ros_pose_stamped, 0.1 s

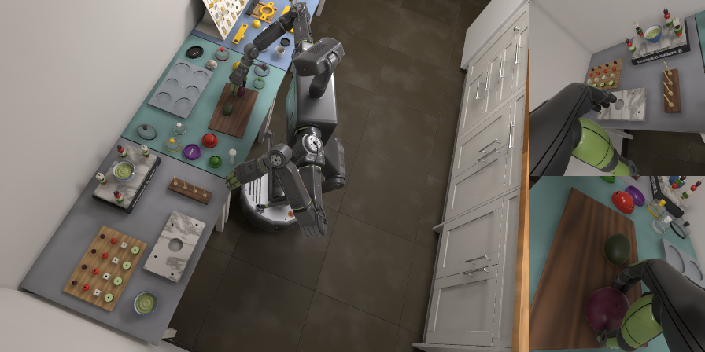R 323 -310 40, -1 1 -100, 58 81 0, 58, tips 15 8 124, 24 81 126, 6 81 125, -10 40 61, -21 40 55. L 292 367 387, 0 -1 -100, -98 -19 0, 96, tips 15 12 123, 21 -106 124, 4 -106 125, -13 -107 122, -28 -104 102. Base. Camera 354 901 1593, -10 -41 -91, -99 -2 12
right_pose: {position: {x: 0.3233, y: -0.3102, z: 0.0400}, orientation: {x: -0.306, y: -0.952, z: -0.001, w: 0.008}}
right_gripper: {position: 0.0579}
right_thumb: {thumb_x: 0.0154, thumb_y: 0.0081, thumb_z: 0.1243}
right_index: {index_x: 0.0236, index_y: 0.0812, index_z: 0.1257}
right_middle: {middle_x: 0.0064, middle_y: 0.0808, middle_z: 0.1254}
right_ring: {ring_x: -0.0096, ring_y: 0.0401, ring_z: 0.0606}
right_little: {little_x: -0.0211, little_y: 0.0400, little_z: 0.0553}
left_pose: {position: {x: 0.2916, y: 0.3670, z: 0.3867}, orientation: {x: 0.773, y: -0.635, z: 0.002, w: 0.003}}
left_gripper: {position: 0.0960}
left_thumb: {thumb_x: 0.0150, thumb_y: 0.0120, thumb_z: 0.1231}
left_index: {index_x: 0.0211, index_y: -0.1057, index_z: 0.1242}
left_middle: {middle_x: 0.0040, middle_y: -0.1062, middle_z: 0.1253}
left_ring: {ring_x: -0.0126, ring_y: -0.1069, ring_z: 0.1215}
left_little: {little_x: -0.0282, little_y: -0.1044, little_z: 0.1022}
base: {forward: 0.0000, left: 0.0000, turn_left: 0.000}

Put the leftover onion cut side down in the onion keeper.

right_pose: {position: {x: 0.3336, y: -0.2895, z: 0.0693}, orientation: {x: -0.322, y: -0.947, z: -0.001, w: 0.008}}
right_gripper: {position: 0.0429}
right_thumb: {thumb_x: 0.0161, thumb_y: 0.0196, thumb_z: 0.1237}
right_index: {index_x: 0.0229, index_y: 0.0751, index_z: 0.1254}
right_middle: {middle_x: 0.0064, middle_y: 0.0746, middle_z: 0.1244}
right_ring: {ring_x: -0.0097, ring_y: 0.0401, ring_z: 0.0593}
right_little: {little_x: -0.0209, little_y: 0.0400, little_z: 0.0545}
left_pose: {position: {x: 0.2914, y: 0.3673, z: 0.3867}, orientation: {x: 0.773, y: -0.635, z: 0.003, w: 0.004}}
base: {forward: 0.0000, left: 0.0002, turn_left: 0.000}
